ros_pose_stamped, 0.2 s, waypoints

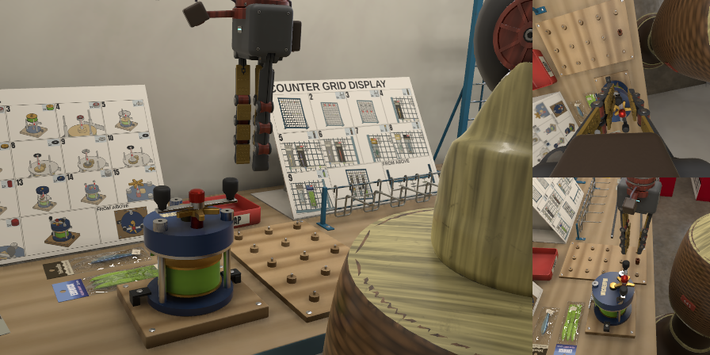R 345 -146 227, 2 1 -100, -64 77 0, 27. Camera 84 472 385, 36 -89 -28, -93 -38 2
pose: {position: {x: 0.3452, y: -0.1457, z: 0.2270}, orientation: {x: -0.341, y: 0.940, z: 0.001, w: 0.009}}
gripper: {position: 0.0271}

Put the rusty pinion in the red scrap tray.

pose: {position: {x: 0.3071, y: -0.1762, z: 0.1969}, orientation: {x: -0.514, y: 0.858, z: -0.004, w: 0.002}}
